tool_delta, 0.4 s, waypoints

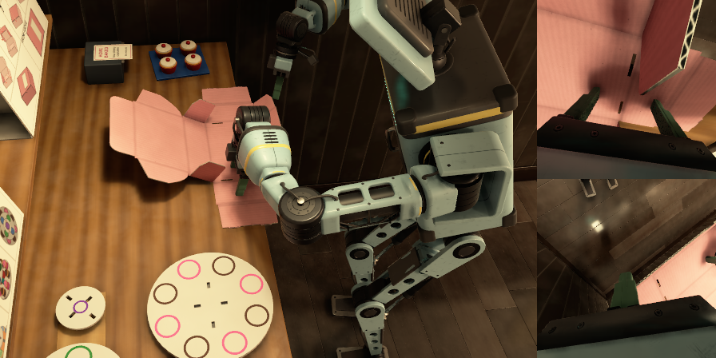R 105 1149 1368, -15 92 -37, -11 -38 -92, 0. L -1 1176 1050, -15 99 -3, 17 0 -98, 89. Base. Camera 2092, 5 74 67, 100 -7 0

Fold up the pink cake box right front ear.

R445533505500500500501 L502500511500501500501 B501500500
